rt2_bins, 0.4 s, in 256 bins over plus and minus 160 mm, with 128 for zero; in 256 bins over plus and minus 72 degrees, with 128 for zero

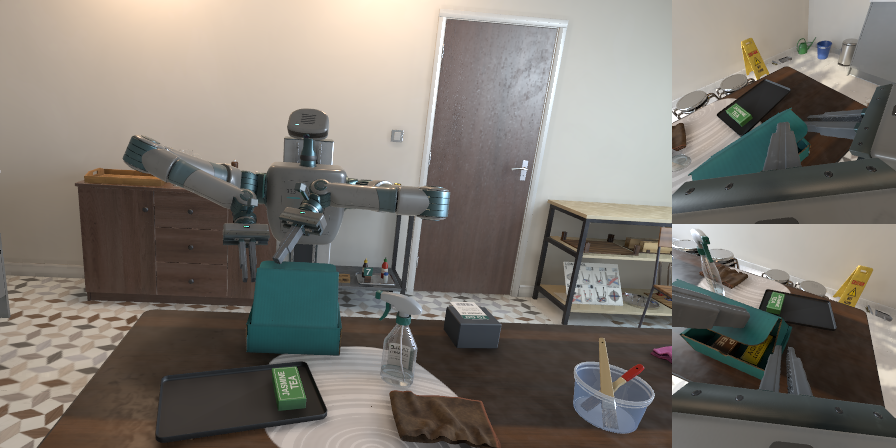R 632 -148 150, 76 18 -62, 25 -97 3, 11. L 628 -70 207, 68 -44 -59, -54 -84 0, 0. Base. Camera 1803 -10 617, -96 7 -25, 6 100 7

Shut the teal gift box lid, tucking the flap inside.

0 142 115 131 124 141 153 242 124 128 121 128 128 128 254 128 128 128
